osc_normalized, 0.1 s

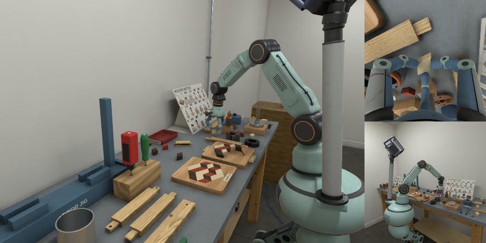R 439 -248 48, 0 0 -100, 59 -81 0, 27, tips 0 -24 133, 17 11 132, -17 10 132. Base. Camera 21 1004 487, 44 -85 -29, -89 -46 2

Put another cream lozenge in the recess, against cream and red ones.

[-0.043, 0.072, 0.039, 0.002, 0.011, 0.084, 0.84, 0.000, 0.000, 0.000, 0.000, 0.000, 0.000, 0.000, 0.000, 0.000, 0.000, 0.000, 0.000]
